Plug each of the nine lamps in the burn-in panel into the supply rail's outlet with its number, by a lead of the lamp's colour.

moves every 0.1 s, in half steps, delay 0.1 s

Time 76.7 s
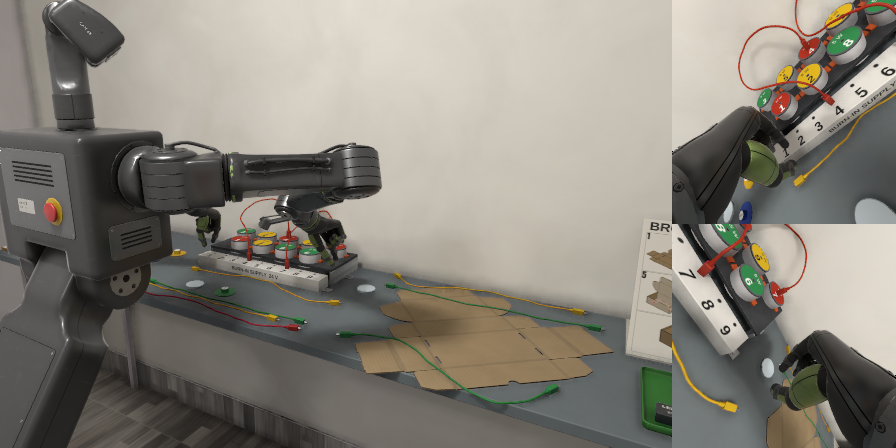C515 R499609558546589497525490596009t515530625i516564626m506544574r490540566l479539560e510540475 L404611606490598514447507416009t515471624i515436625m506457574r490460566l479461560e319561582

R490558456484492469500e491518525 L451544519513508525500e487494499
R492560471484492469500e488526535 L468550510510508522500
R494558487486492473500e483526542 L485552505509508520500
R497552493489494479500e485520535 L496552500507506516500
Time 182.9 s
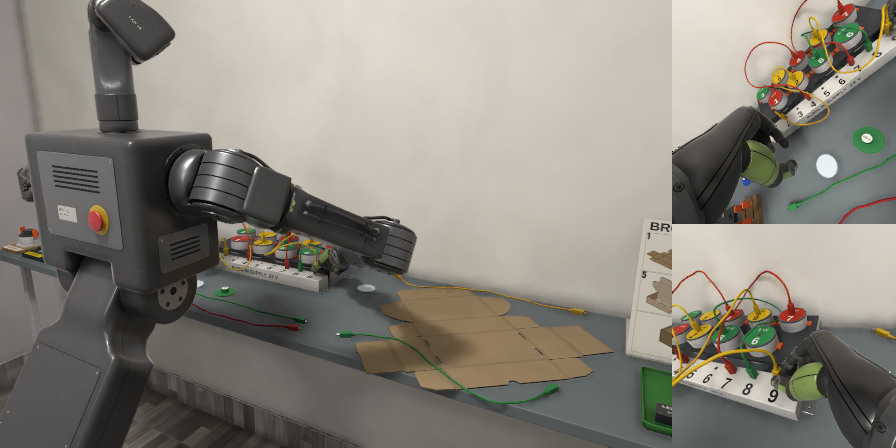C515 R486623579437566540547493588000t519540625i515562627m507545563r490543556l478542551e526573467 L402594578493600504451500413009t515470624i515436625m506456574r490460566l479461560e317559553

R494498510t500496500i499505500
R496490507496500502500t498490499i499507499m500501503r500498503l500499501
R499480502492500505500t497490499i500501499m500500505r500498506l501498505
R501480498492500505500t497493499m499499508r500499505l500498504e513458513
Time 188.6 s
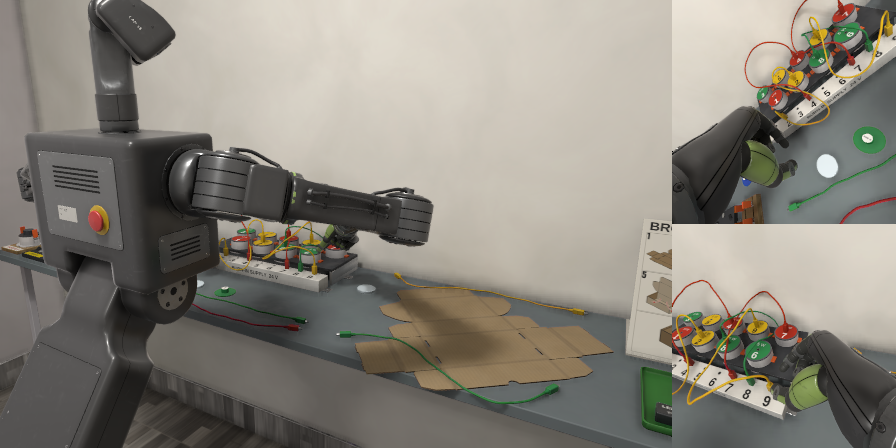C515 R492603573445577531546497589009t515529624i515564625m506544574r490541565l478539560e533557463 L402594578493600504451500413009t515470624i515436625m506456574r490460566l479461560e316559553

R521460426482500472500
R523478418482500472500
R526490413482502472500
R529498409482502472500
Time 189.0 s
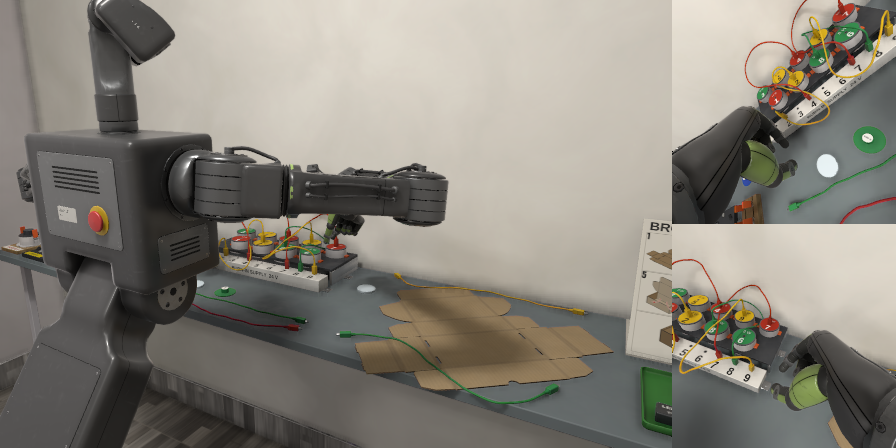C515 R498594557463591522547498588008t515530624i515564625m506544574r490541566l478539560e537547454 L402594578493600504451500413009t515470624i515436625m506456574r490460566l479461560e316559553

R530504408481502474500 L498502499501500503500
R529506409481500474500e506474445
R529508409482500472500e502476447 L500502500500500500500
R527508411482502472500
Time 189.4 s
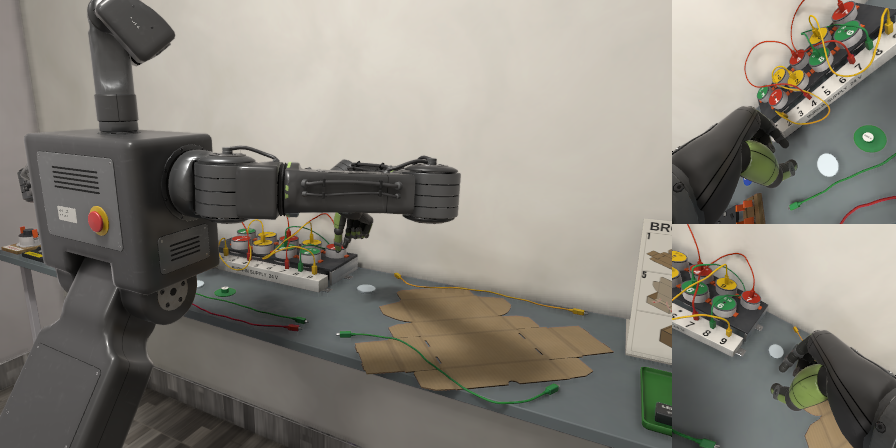C515 R506593537484598510548499588008t515530624i515564625m506544574r490541566l478539560e539542442 L402594578492600504451500413009t515470624i515436625m506456574r490460566l479461560e317559554

R525506419484502476500
R521506428487502480500
R516506444489500484500
R512504462491500487500
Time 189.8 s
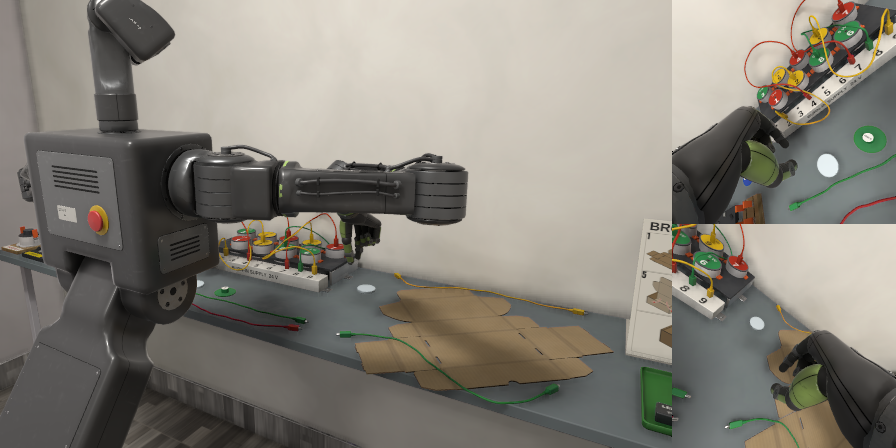C515 R513594519502600500550499587008t515530624i515564625m506544574r490541566l478539560e539540430 L402594579492600504451500413009t515470624i515436625m506456574r490460566l479461560e317559553

R506504483
hold
hold
L498502499
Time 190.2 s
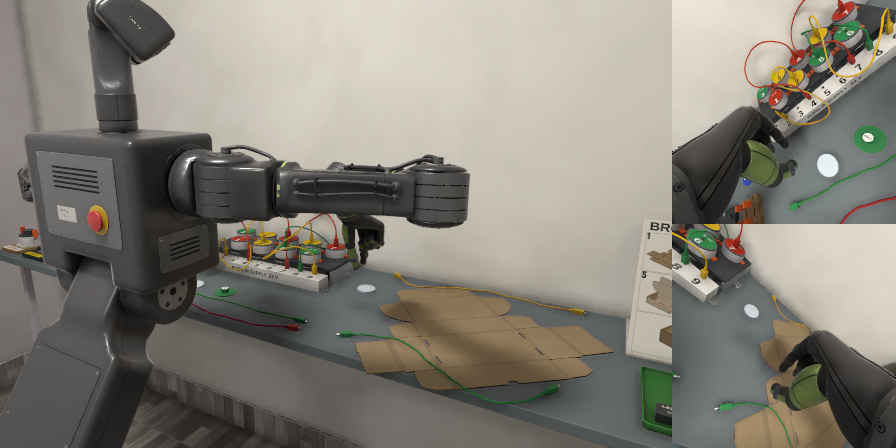C515 R515594514508600496550499587008t515530624i515564625m506544574r490541566l478539560e538540427 L402594579492600504451500413009t515470624i515436625m506456574r490460566l479461560e317559553

hold
B500495500
B500487500
B500477501
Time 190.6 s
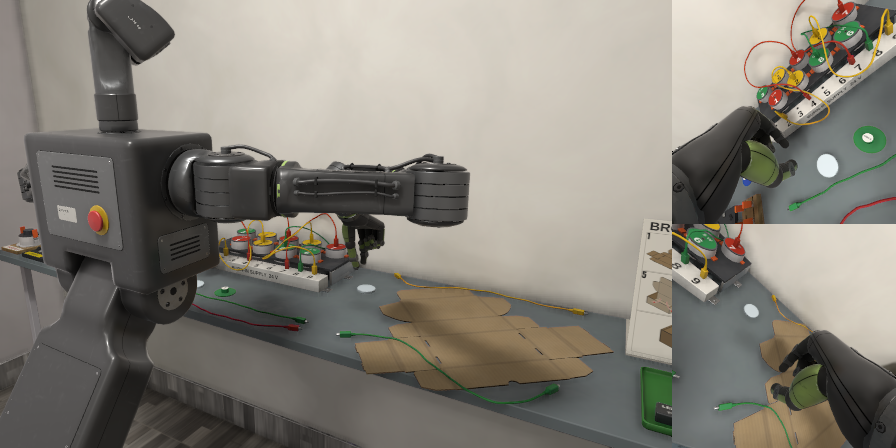C515 R515594514508600496550500587008t515530624i515564625m506544574r490541566l479539560e539540427 L402594578492600504451500413009t515470624i515436625m506456574r490460566l479461560e317559553

B500469501
B500461501
B500454501
B500448501
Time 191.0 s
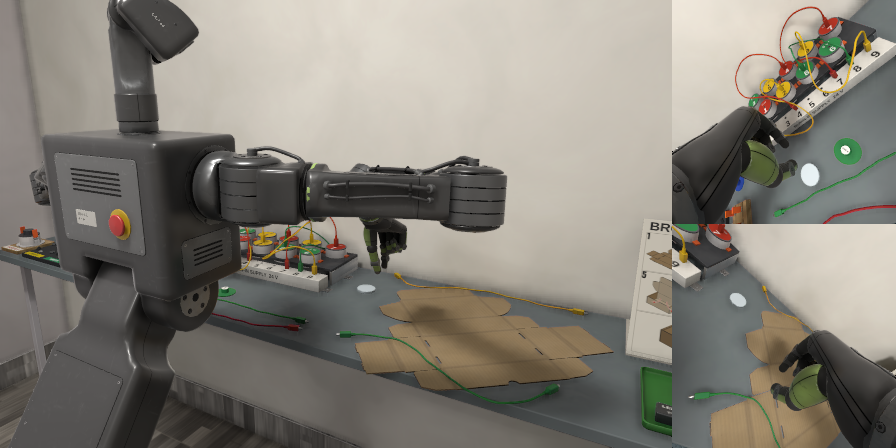C515 R528594506508600496549500587008t515530624i515564625m506544574r490541566l478539560e550540420 L415594571492600504451500413009t515470624i515436625m506456574r490460566l479461560e329559547

B500443501
B500440501
B500439502
B500439502
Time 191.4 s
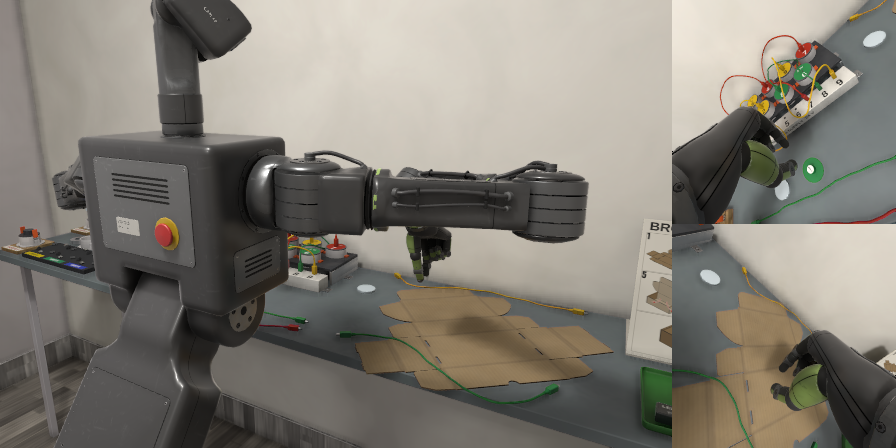C515 R550594494508600496549500587008t515530624i515564625m506544574r490541566l478539560e572540409 L437594558492600504451500413009t515470624i515436625m506456574r490460566l479461560e350559534

B500440501
B499442501
B499446501
B500451501
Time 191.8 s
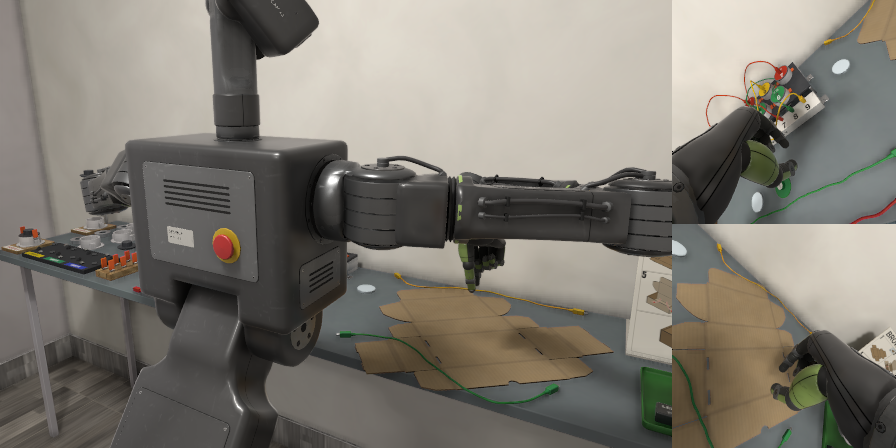C515 R573594481508600496549500587008t515530624i515564625m506544574r490541566l479539560e595540396 L460594544492600504452499412009t515470624i515436625m506456574r490460566l479461560e372559520

R496500500 B500458501
B500465501
B500473501
B500482501
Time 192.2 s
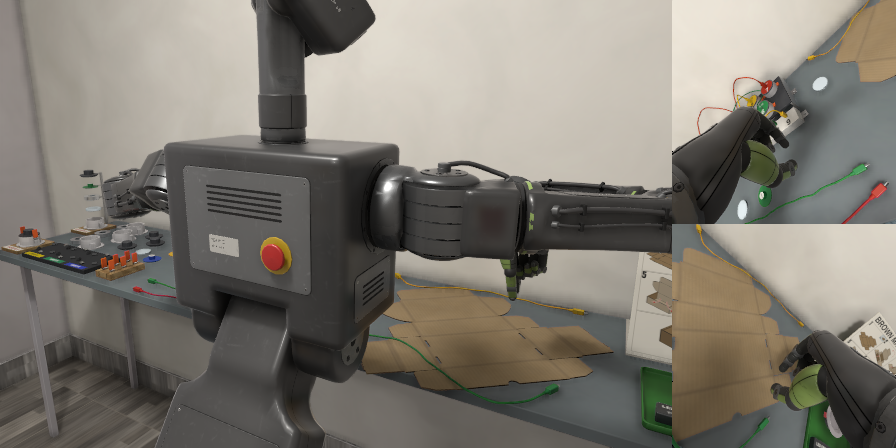C515 R589594472507600496548500588008t515530624i515564625m506544574r490541566l478539560e612540387 L475594536492600504452500412009t515470624i515436625m506456574r490460566l479461560e389559510

B500491500
hold
hold
hold
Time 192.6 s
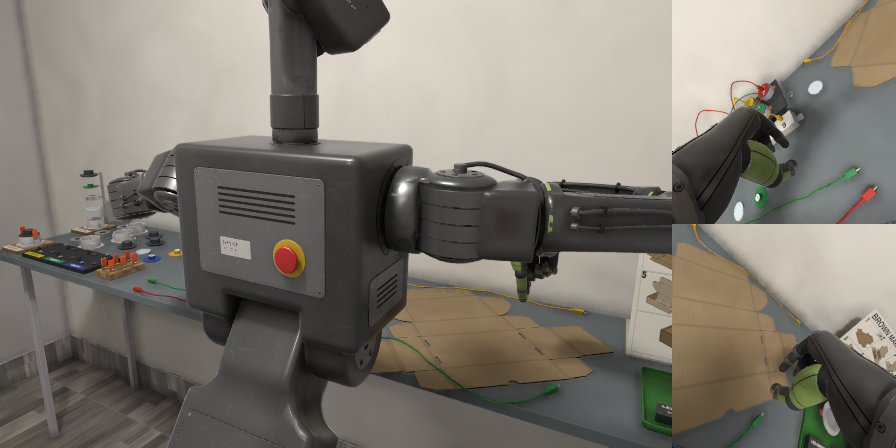C515 R591594471508600496548500588008t515530624i515564625m506544574r490541566l478539560e617540385 L478594534492600504452500412009t515470624i515436625m506456574r490460566l479461560e393559507

hold
hold
hold
hold
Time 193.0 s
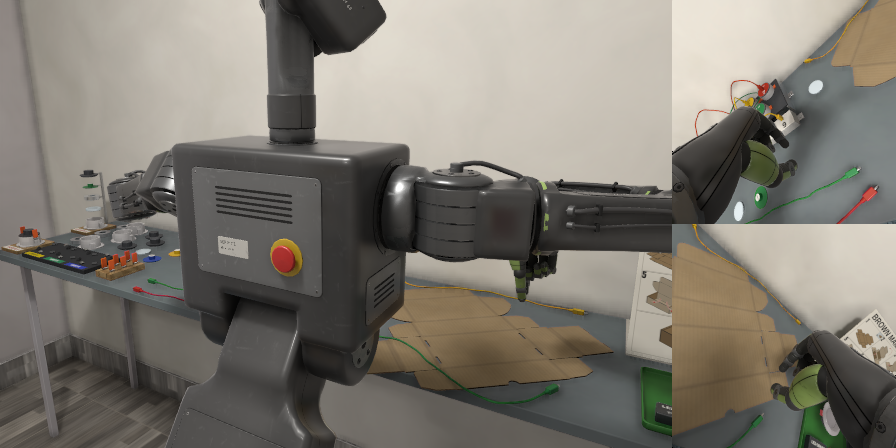C515 R591594471508600496548500588008t515530624i515564625m506544574r490541566l478539560e616540385 L478594534492600504452500412009t515470624i515436625m506456574r490460566l479461560e393559508

hold
R498502499 L499504497
R499508494500494496500 L506508490502498504500
R502516489501488491500 L516514482502494508500
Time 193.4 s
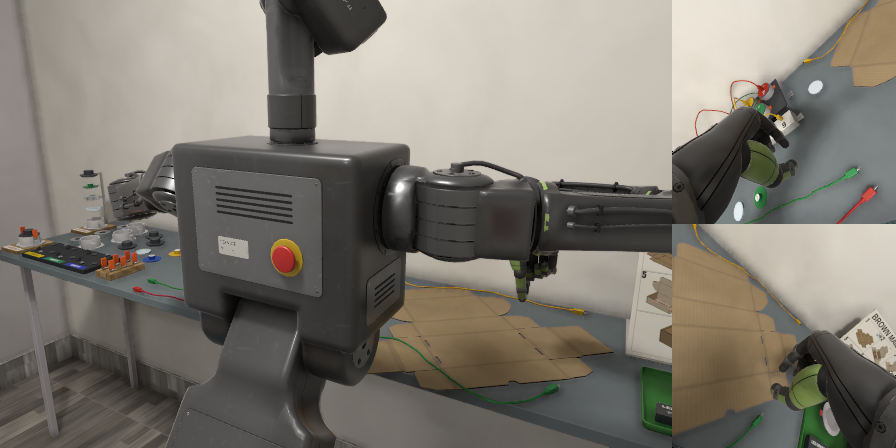C515 R591594471508600496548499588008t515530624i515564625m506544574r490541566l478539560e616540385 L478594534492600504452500412009t515470624i515436625m506456574r490460566l479461560e393559508

R505524484501480484500 L528520475503490514500
R507530478501474479500 L536526468505488518500
R505534477501472479500 L539528463504486519500
R505534477503472480500 L538528462504486519500e598518536
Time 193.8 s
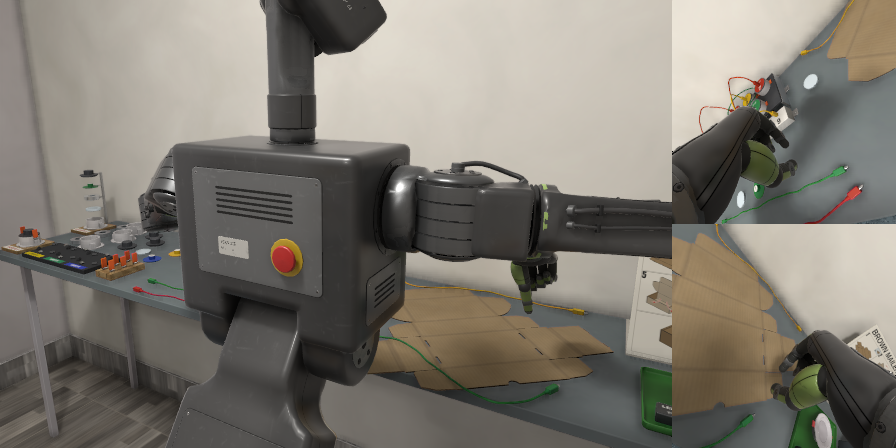C515 R593599467521598499532494594008t515530624i515564625m506544574r490541566l478539560e616542380 L484599528480598506459497409009t515470624i515436625m506456574r490460566l479461560e406567513

R505532477503472480500 L538528462505488518500e594468545
R505530477501474479500 L539526463505488518500e601422554
R506532480501474479500 L537526467504486519500e611404548
R506534480501474479500 L535528467504486519500e617410531
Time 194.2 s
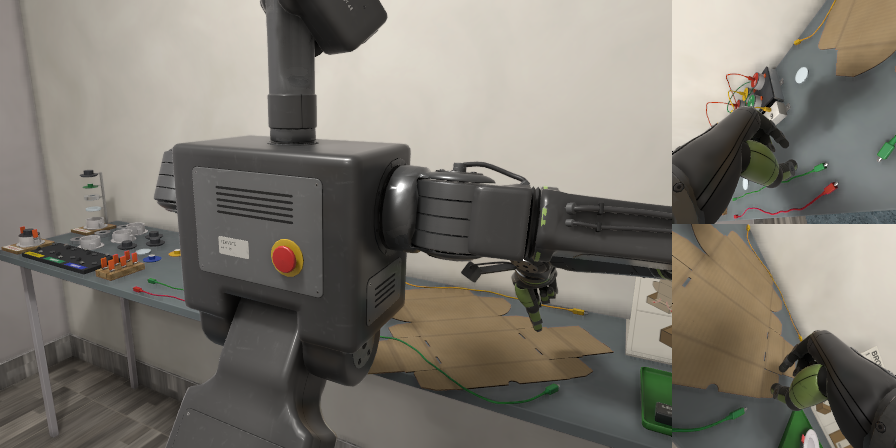C515 R595606463535593506510490599008t515530624i515564625m506544574r490541566l479539560e614543372 L492604520466594507469496405009t515470624i515436625m506456574r490460566l479461560e427563523

R505532477501472479500 L533530466504486519500e620430512
R505532477501472479500 L534530465504486519500e617448498
R505534477503472480500 L534530465505486518500e613464486
R505534477503472480500 L535530467505486518500e604476478
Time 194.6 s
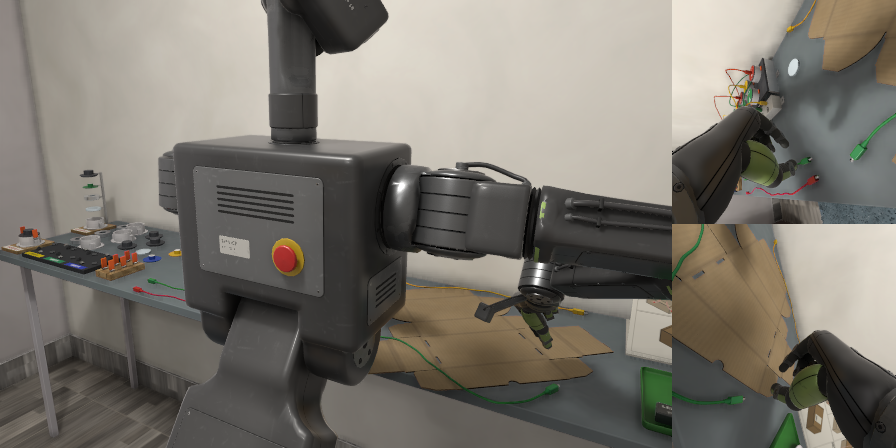C515 R597613459547587516487489599008t515530624i515564625m506544574r490541566l479539560e612544366 L500610513451587507480496402009t515470624i515436625m506456574r490460566l479461560e454548526

R507532478501474479500 L532532468504486519500e596486471
R507532478502474478500 L531532470504488519500e588496465
R506534480502472478500 L528536475504488517500e574506464
R504534479501472479500 L522540481504486517500e566510463
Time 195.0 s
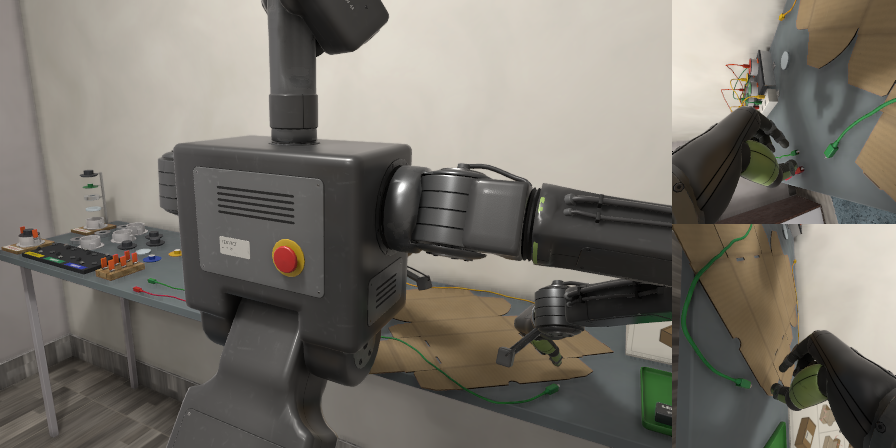C515 R599619454556578528465491593008t515530624i515564625m506544574r490541566l479539560e609544360 L507617506438578505491498400009t515470624i515436625m506456574r490460566l479461560e475546520

R503534483500476481500 L512544489504488517500e551512468
R502532489501478484500 L504544493505490515500e536520473
R499524494501482487500 L499534497503492511500e524518480
R498518496499488490500 L498526499502494508500
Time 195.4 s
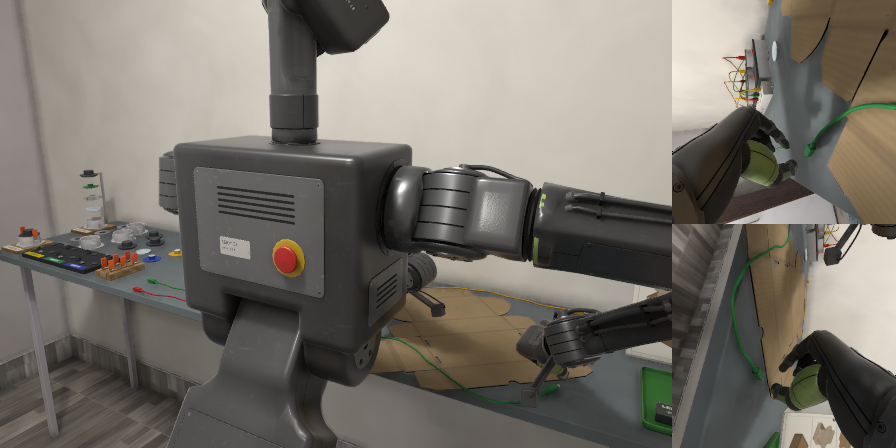C515 R600626452559570539448496585008t515530624i515564625m506544574r490541566l479539560e609544359 L509625504429570501500501400009t515470624i515436625m506456574r490460566l479461560e487551512

R497510498
L497506501
hold
hold
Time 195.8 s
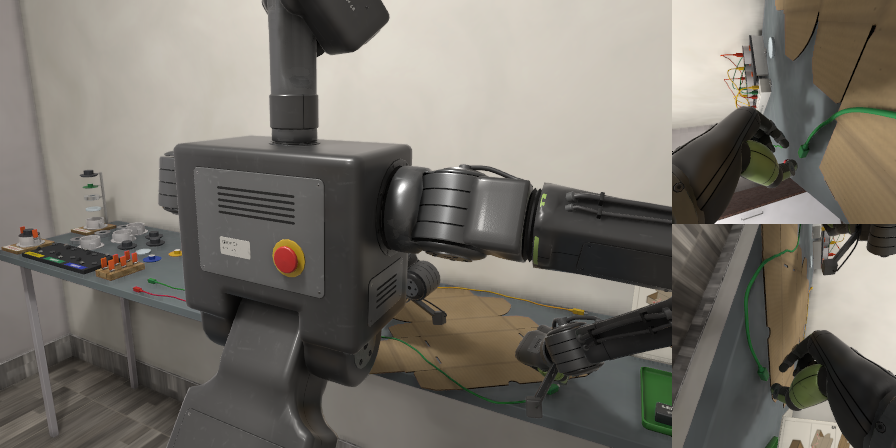C515 R600627452560568541445498583008t515530624i515564625m506544574r490541566l479539560e609544360 L509627504427568500502502400009t515470624i515436625m506456574r490460566l479461560e489554510

hold
hold
hold
R497502501
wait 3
R498514499501500498500 L497510501
R497526498502500497500 L496518502
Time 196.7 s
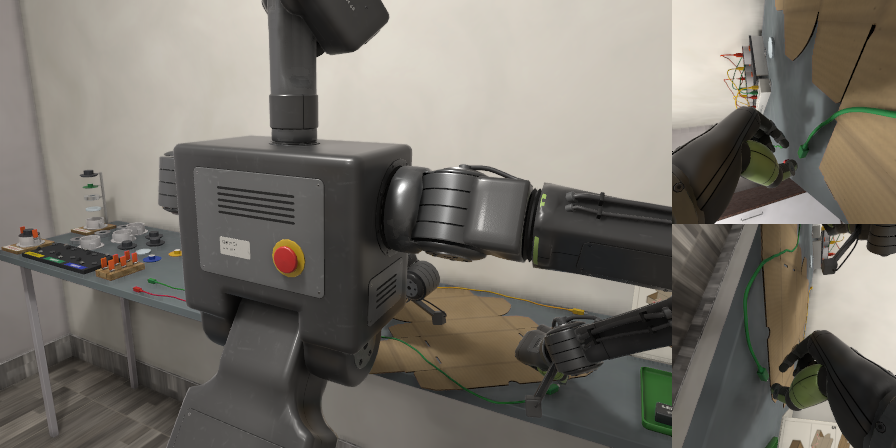C515 R600627452560568541445498583008t515530624i515564625m506544574r490541566l478539560e609544360 L509627504427568500502502400009t515470624i515436625m506456574r490460566l479461560e489554511

R496528500 L496524502e496514500
R496526500 L497524501e497518498
R498520499 L496520500e496512500
R498514499 L497512501500502500500
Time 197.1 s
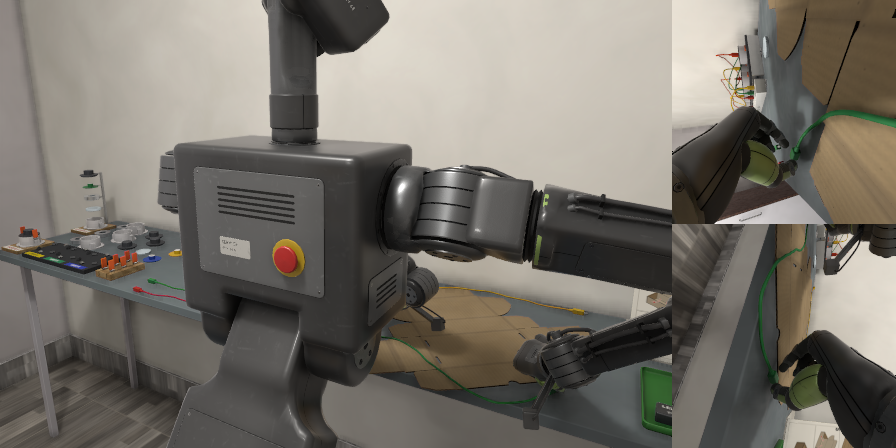C515 R600632452561567542445498583008t515530624i515564625m506544574r490541566l478539560e611547364 L509632504427568500502502400009t515470624i515436625m506456574r490460566l479461560e489558510

L498506499
L498504499500500500500
Rt501499500
Rt502499500
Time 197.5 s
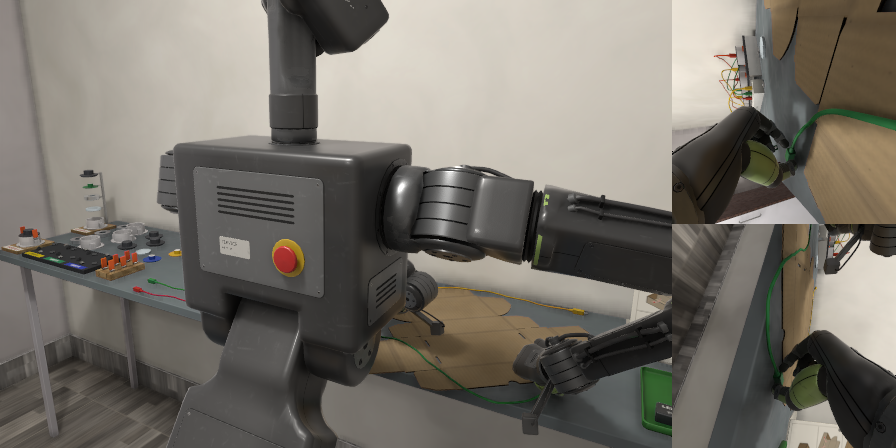C515 R600634452561567542445498583008t514530624i515564625m506544574r490541566l479539560e611548365 L509633504427568500501502400009t515470624i515436625m506456574r490460566l479461560e488559510

Rt501504500i500496500 Lt500496500i500505500
L498502499
L498504499i500505500
Rt501505500i500495500 Lt500497500i501505500
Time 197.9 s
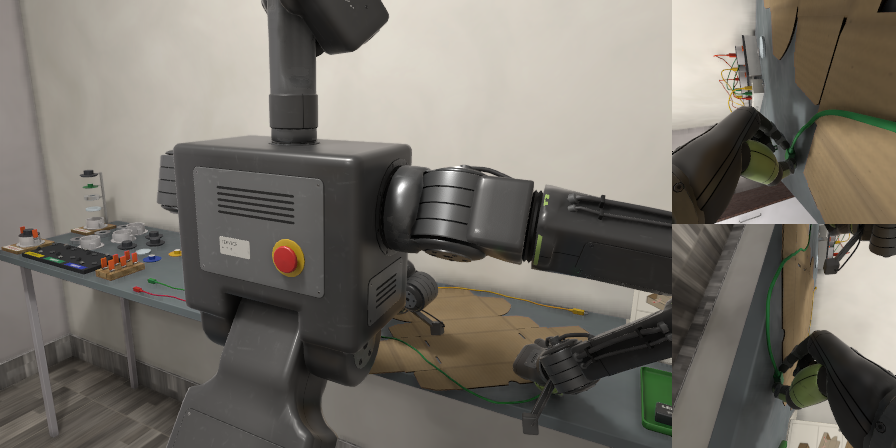C515 R600634452561567542445498583005t514533624i515562625m506544574r490541566l479539560e611548365 L509633504427568500501502400004t515467624i516440625m506456574r490460566l479461560e488559510

Rt501505500i501495500 Lt500497500i500505500
Rt501505500i501495500 Lt501496500i501506500
Rt501501500 Lt500499500i500503499
Rt501505498i501494498m500500499l500500499 Lt501495498i501507497m500500499r500500499l500500499
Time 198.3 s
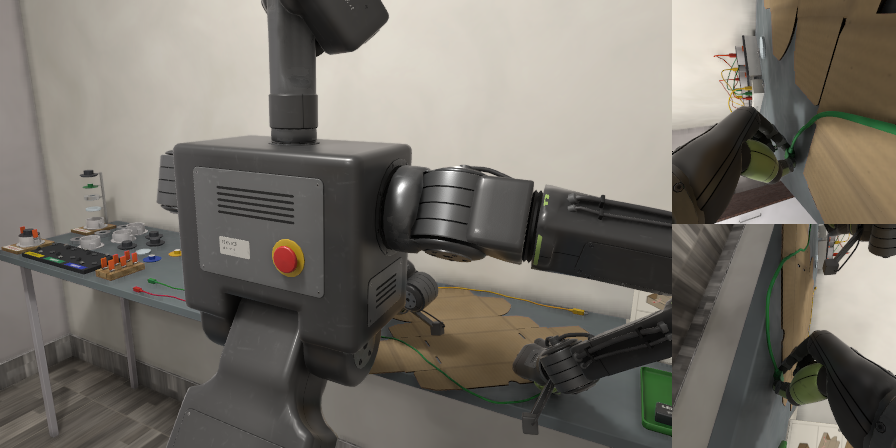C515 R600634452561567542444498583001t514536625i516560626m506544574r490541566l479539560e611548365 L509633504427568500501502400002t515466625i516442626m506456574r490460566l479461560e489559509

R499504497t502509496i502490496m500500497r500500497l501500498 Lt501490497i502511496m500500497r500500497l500500497
Rt502512495i502487495l501500497 Lt501489496i502512495l501500497
Rt501511496i502488496m500500497 Lt501489497i502512496m500500497r500500497
Rm500500497r500500497l501500497 Lm500500497r500500497l501499498
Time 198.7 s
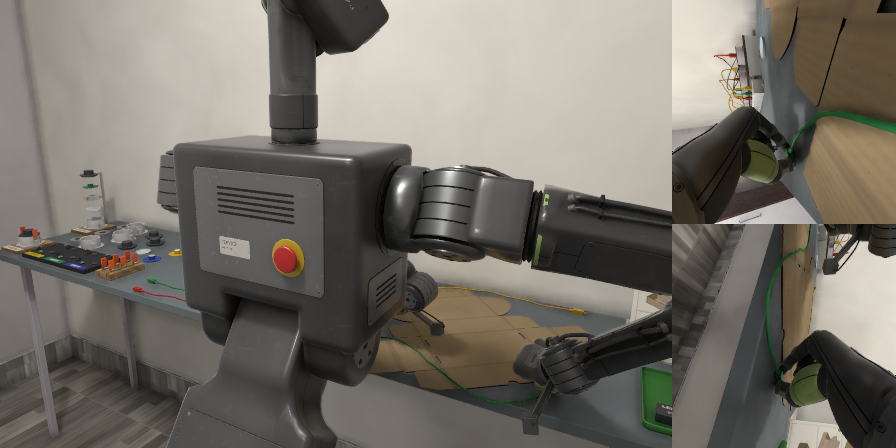C515 R600634452561567542444498583000t515537624i516559625m506544572r490541563l479539557e611548365 L509633504427568500501502400000t515465624i516443625m506456572r490460563l479461557e489559509

Rm500500497 Lm500500497l501500498
Rt501510497m500500497r500500497l501501498 Lm500500497r500500497l500500498
Rm500500497r500500497l500500498 Lm500500497r500500497l500500498
R498502499t502512496i503486495m500500497l500500498 L498500499t502487496i503514495m500500497l500500498
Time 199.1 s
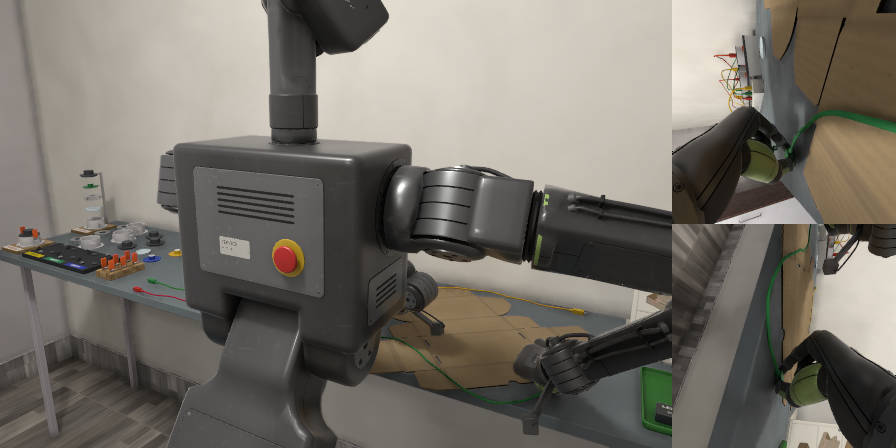C515 R600634452561567542444498583000t514537624i516559626m506544568r490541560l480539555e611548365 L509633504427568500501502400000t515465624i516443626m506456568r490460560l479460555e489559509

R496492500500506504500t502515495i503483494m500500497r500501497l500500498 L499492497499502494500t502484494i503517493m500500497r500499497l500499498
R493480503500512512500t502516495m500500497l500501498 L502480497497506489500t502486495i502514494m500500497l500499498
R489464510500518519500t502514496i502486495m500500497 L501464498495510482500t502491498i501509497m500500497
R484454514500524523500t502509498i501491497r499501498l500501499 L499454502493512477500t501493498i501507498m500499498r500499499l500499499e470442533
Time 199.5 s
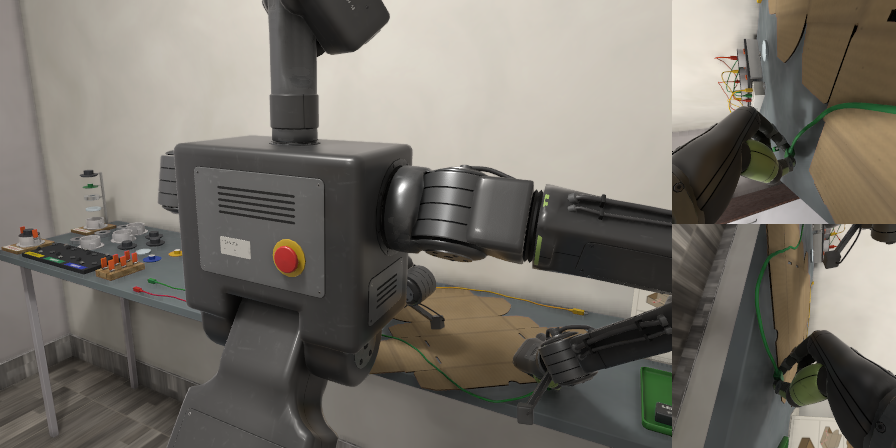C515 R599631452559571538450495587000t514537624i516558626m507544565r491541557l479540552e611547364 L509630504431572502498500400000t515465624i516444625m507456565r490459557l479459552e487557511

R482452517500528526500t501507498i500493497m500501499r499501499l500501499 L492454509493514477500e462436535
R482456522500528526500 L486456515493514477500t501492497i501509497r499498499
R482458524498526525500r500501500l500501500 L481458519493512477500t501493498i501508497
R481460526498526525500 L478458524494512475500t501492498i501509497
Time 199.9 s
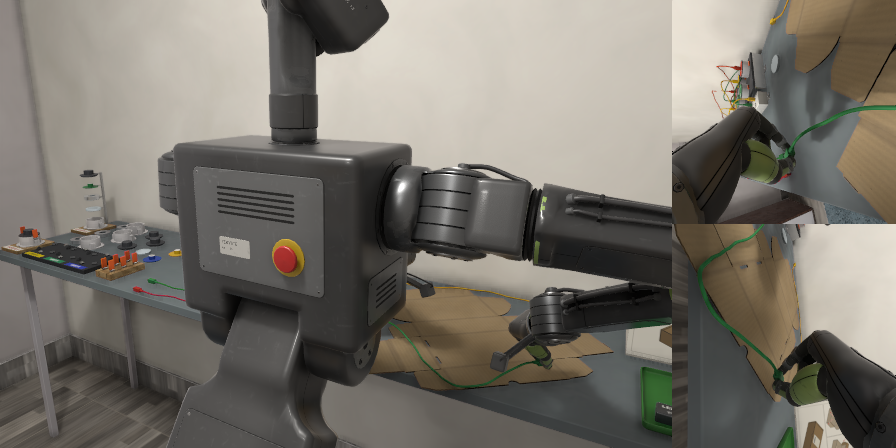C515 R596620456551582526471488595001t514536624i516558625m507545563r490542556l478541551e610545363 L508620506445583504487496401001t515465624i516443626m507455563r490458556l478458551e478546519

R479460527498528525500 L475460525494514475500i501508497e426438527
R479462527497528527500 L474460526493514477500i501507498e422436522
R480462525499526528500 L474460526493512477500i501508497
R481460526500526526500 L474460526493512477500i501507498
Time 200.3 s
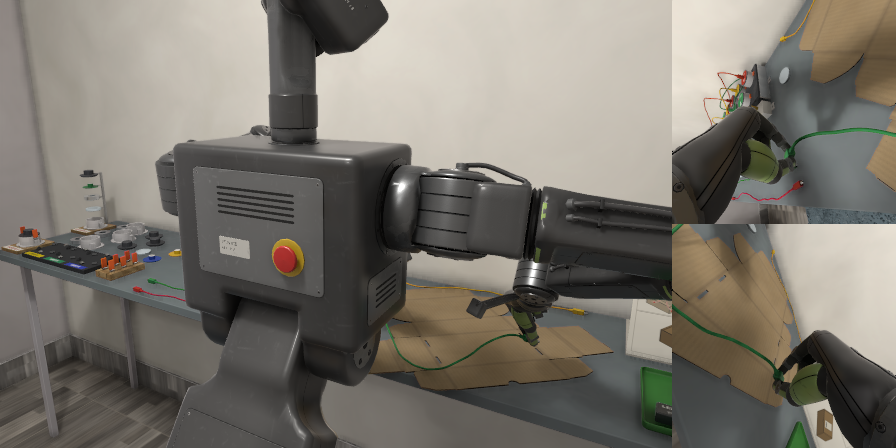C515 R592611462537591516494486599001t514536624i516558625m507545563r490543556l478542551e612545368 L504611512462592504476495403001t515466624i516443626m507455563r490457556l478458551e462535525

R481460526498528525500 L471462527493514477500
R481460526498528525500 L473462528493514477500
R481462526498528525500 L473462528493514477500t501493498i501508497
R481462526498528525500 L473462528494514475500
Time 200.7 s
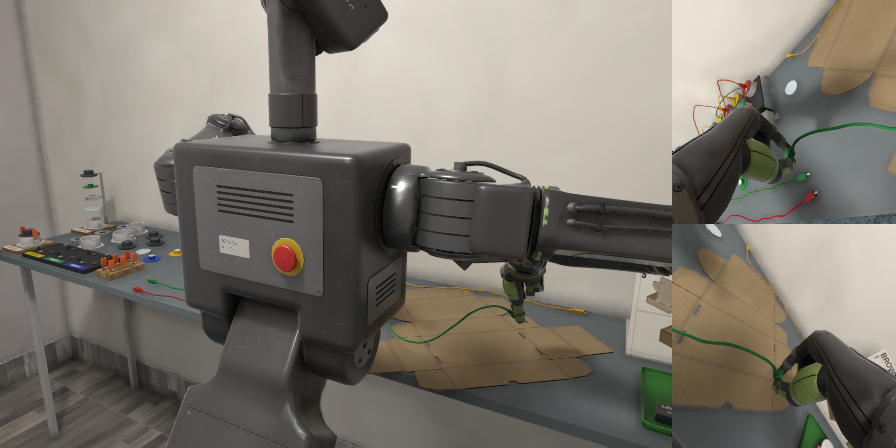C515 R587602468521597509517488598001t514536624i516558625m507545563r490543556l478542551e614543375 L499602518479598502466495406001t515465624i516443626m507455563r490457556l478458551e439528527

R481460526498526525500 L471462527494512475500
R481462526498526525500 L471462527493512477500
R485466524500524523500e508478533 L475466525495512478500
R487470520499522521500 L479472522496510481500
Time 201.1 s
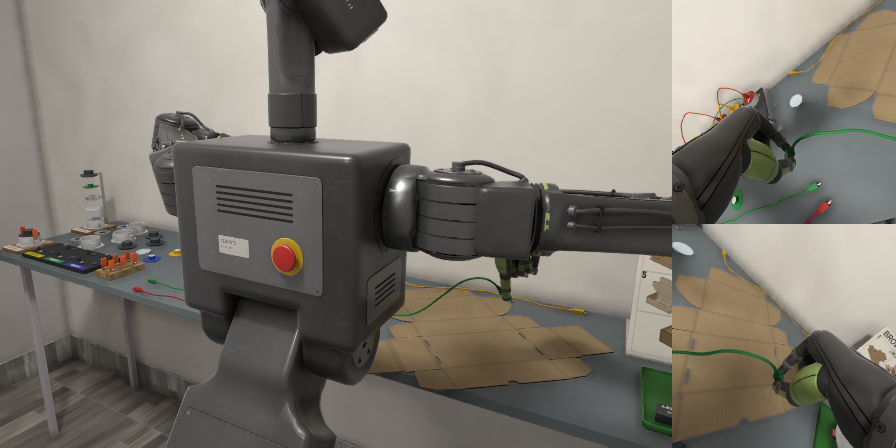C515 R583594473503600505539494592001t514536624i516558625m507545563r490543556l478542551e616542383 L494594524498600499456498410001t515466624i516443625m507455563r490457556l478458551e414527522

R489478514499516516500 L483478515495508485500
R494486510501510510500 L489486510497506489500
R498494503500506504500 L495494504
hold
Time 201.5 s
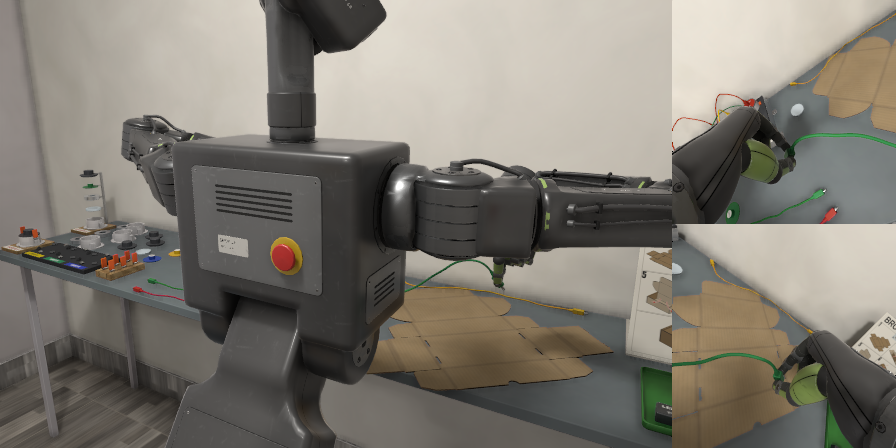C515 R581589476493600505549500587001t514536624i516558625m507545563r490543556l478542551e617539388 L492589527508600496451501413001t515466624i516443625m507455563r490457556l478458551e400529515

hold
hold
hold
L499504497
R499502497
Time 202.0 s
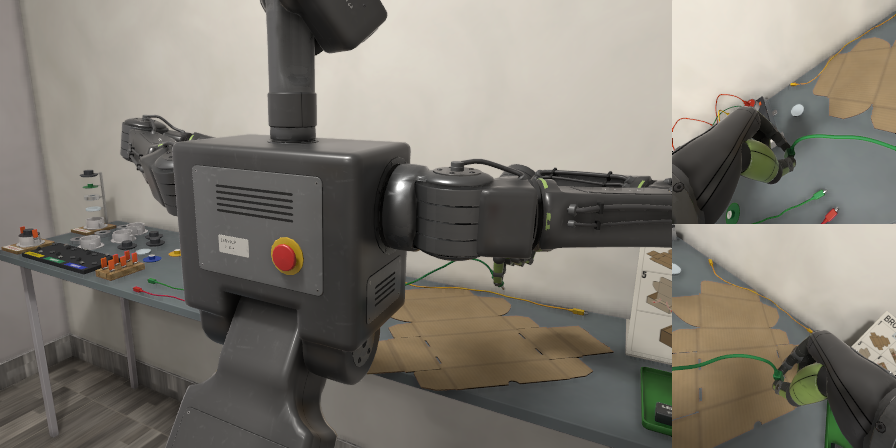C515 R581589476493600504549500587001t514536624i516558625m507545563r490543556l478542551e617539389 L492589527508600496451500413001t515466624i516443625m507455563r490457556l478458551e399529514

L499504497
R499502497502500501500
hold
R498502499
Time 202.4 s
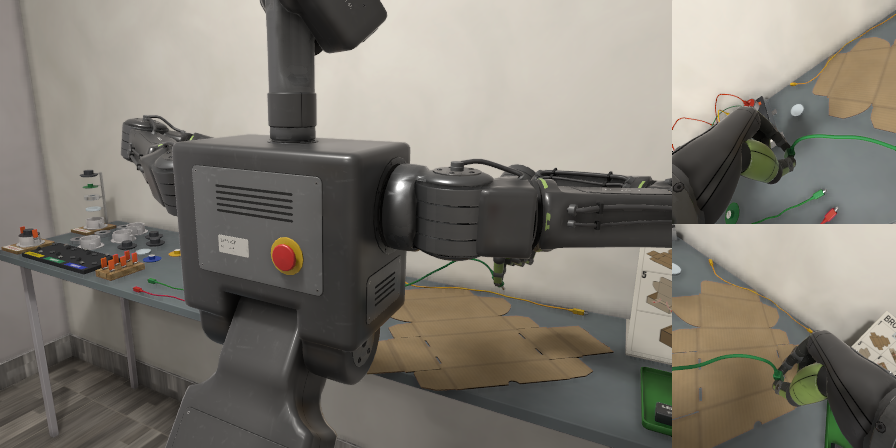C515 R581589476493600504549500587001t514536624i516558625m507545563r490543556l478542551e617539388 L492589527508600496451500413001t515466624i516443625m507455563r490457556l478458551e400529515

B500502500
B500508500
B500518500
B500527499
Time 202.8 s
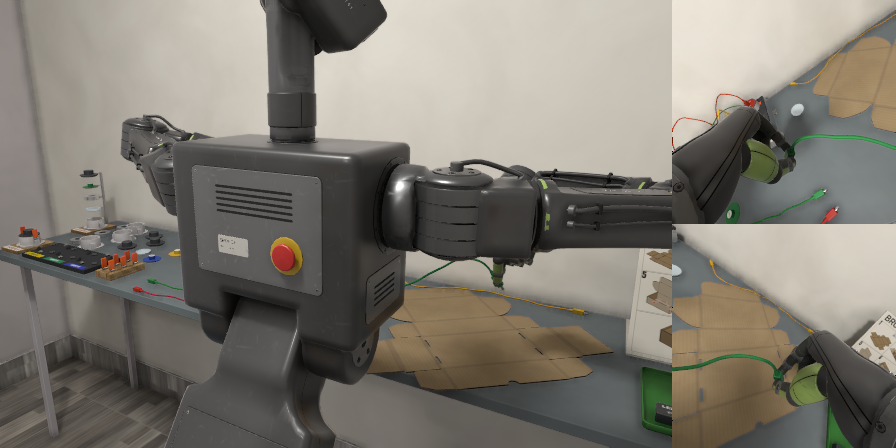C515 R580589477492600505549500587001t514536624i516558625m507545563r490543556l478542551e616539389 L491589527508600496451500413001t515466624i516443625m507455563r490457556l478458551e398529515

L488504504498500499500 B500536499
B500543499
Rt502508497i501493498 B500549499
B500554499
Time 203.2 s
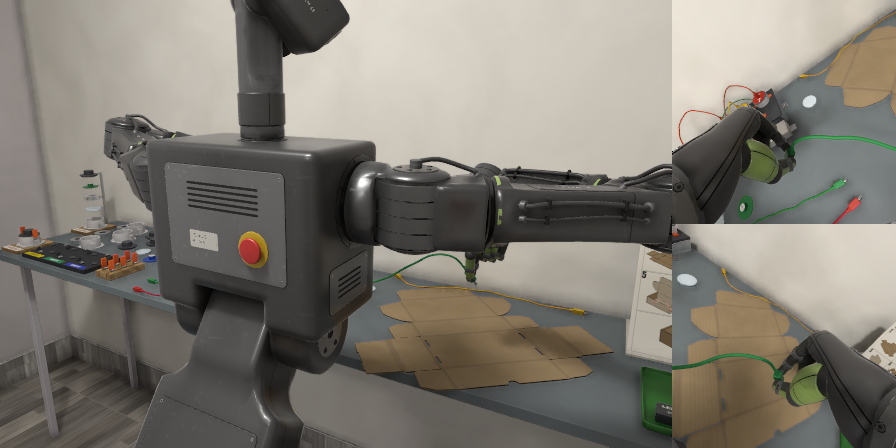C515 R567589484492600505549500587001t514536624i516558625m507545563r490543556l478542551e603539397 L477589535508600495450500413001t515466624i516443625m507455563r490457556l478458551e385530522

B500558499
B500560499
L498502499 B500561499
B500561499
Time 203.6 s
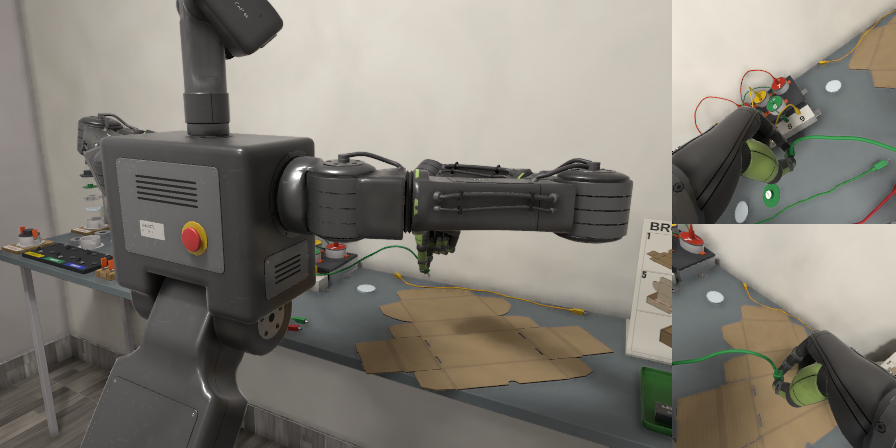C515 R545589496492600505550500587001t515536624i516559625m507545563r490543556l478542551e580539408 L456589548508600496450500413001t515466624i516443625m507455563r490457556l478458551e364529535

Lt502492498i501507498 B500560499
B500557500
B500552500
B500546499
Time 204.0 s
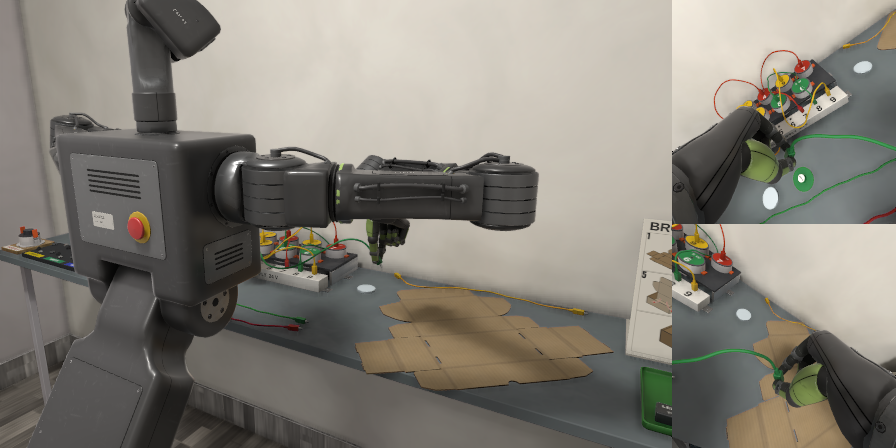C515 R522589509493600505550500587001t515536624i516559625m507545563r490543556l478542551e557539421 L433589561508600495450500414001t515465624i516443626m507455563r490457556l478458551e341529549

B500540499
B500532499
B500523500
B500514500
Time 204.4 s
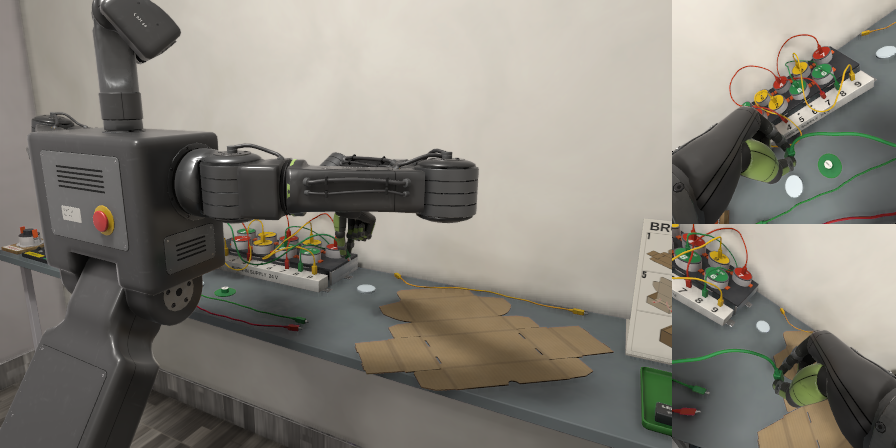C515 R506589518493600505550500587001t515536624i516559625m507545563r490543556l478542551e541539429 L417589570508600495450500414001t515465624i516443626m507455563r490457556l478458551e326529558

B500506500
hold
hold
hold
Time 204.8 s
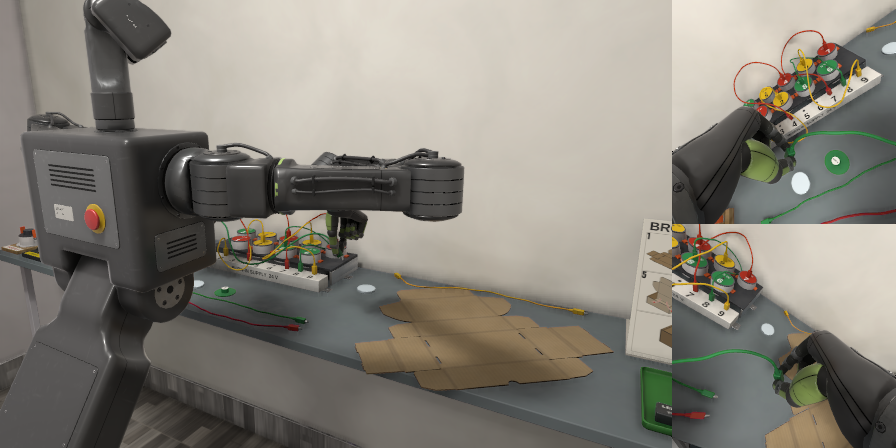C515 R503589520492600505550500586001t515536624i516559625m507545563r490543556l478542551e538539431 L414589572508600495450500414001t515465624i516443626m507455563r490457556l478458551e323529560

hold
hold
hold
hold
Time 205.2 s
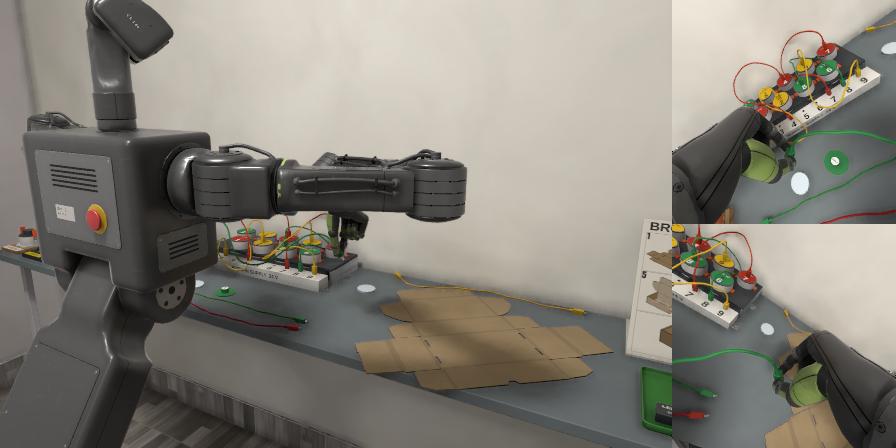C515 R503589520492600505550500586001t515536624i516559625m507545563r490543556l478542551e538539431 L414589572508600495450500414001t515465624i516443626m507455563r490457556l478458551e322529560

hold
R494498520502500504500 L514498504500496496500
R488492545505500508500 L528496513499490490500
R485486573507500511500 L543496525497482486500
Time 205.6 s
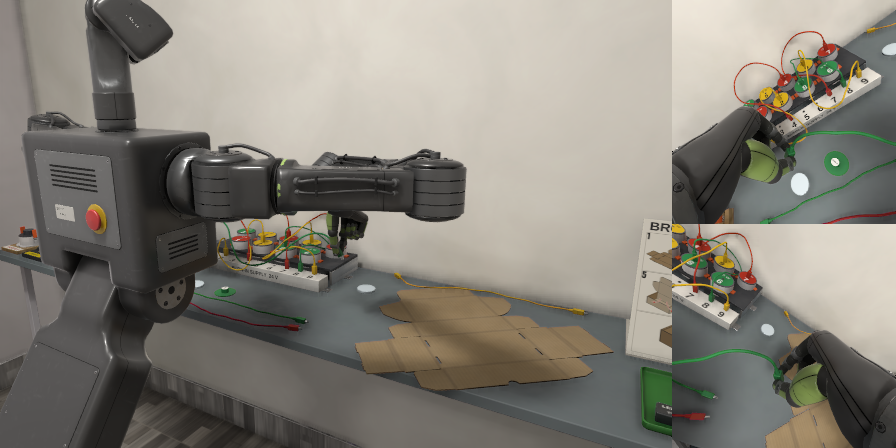C515 R503589521491599506550500587001t515536624i516559625m507545563r490543556l478542551e538539433 L416589572509599496451501413001t515465624i516443626m507455563r490457556l478458551e323529561

R480482592510500514500 L556492531497478482500
R478480599512500515500 L561490531498478480500
R478480599511500516500t501509497i502490497 L559492530497478479500
R478480599511498516500t501511497i502489497e487492574 L556498528497476479500e548498518
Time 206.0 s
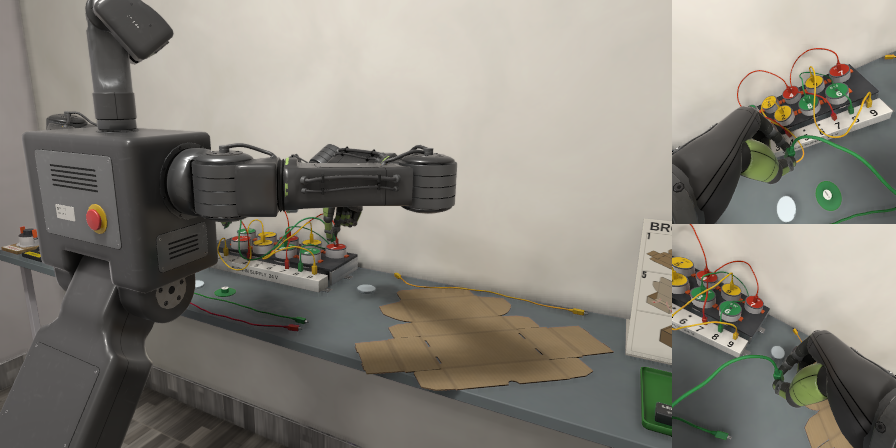C515 R498585541481598512550499587001t515536624i516559625m507545563r490543556l478542551e538539448 L428587579522597496465504407001t515465624i516443626m507455563r490457556l478458551e332529565

R478480599512498515500t501512496i502487496e482492574 L551504527498476480500t500492498e549500516
R478478599512500515500t502514496i502486495e479498574 L547514527498476480500
R478482599514500516500t502516495i502484494e476502572 L542524527497476479500
R478490599513500517500t503517494i503483493 L536536525499478478500
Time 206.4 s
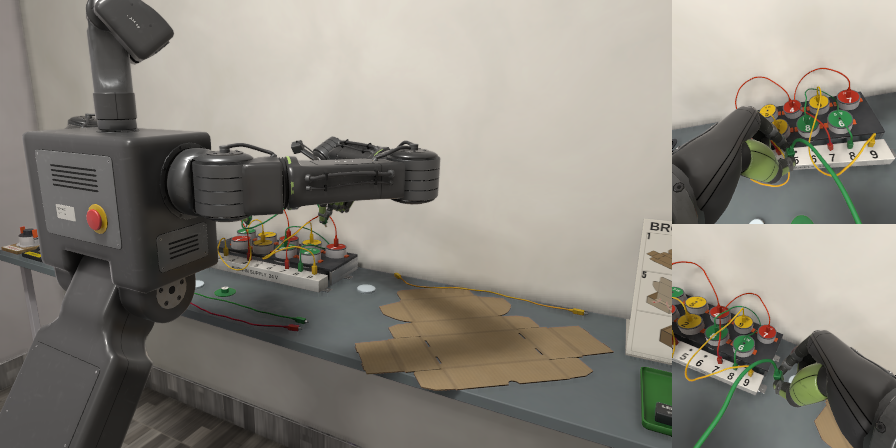C515 R493580564470593518549499587000t514537624i516558626m507545563r490543556l478542551e534539465 L440588585537593499483505402001t514465624i516443626m507455563r490457556l478458551e343531569

R477502597513500517500 L530546524498478480500
R476528591514500518500m500500499 L524556522498476480500
R477554582514500518500 L519564522498476480500
R480578565514502516500 L518568521497478479500e523548500
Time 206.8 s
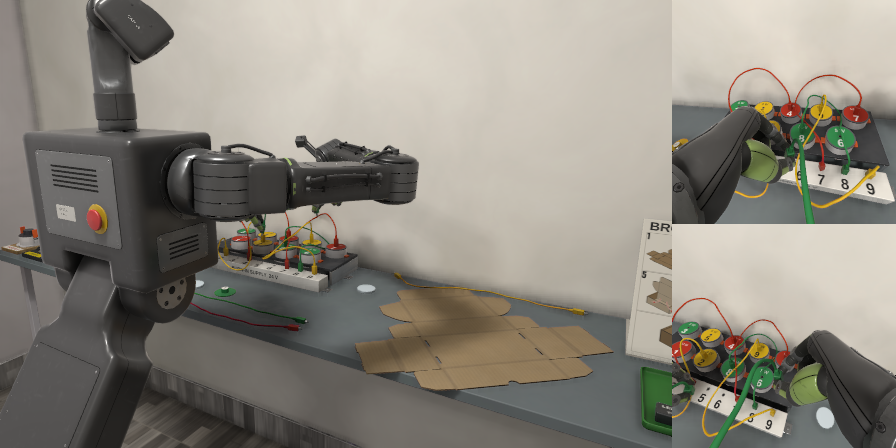C515 R486581586457586526549498587000t514537624i517558625m507545563r490543556l478542551e527544480 L448597592550586505502504400001t514465624i516443626m507455563r490457556l478458551e350541571

R484592549514502516500 L517568518497478479500e529542499
R486592534512500515500 L513564513499478483500t502491497i502510497
R490582524510500511500 L511556509500480486500i502509497
R493564515506502509500 L507542504499486487500t501492497i501508497
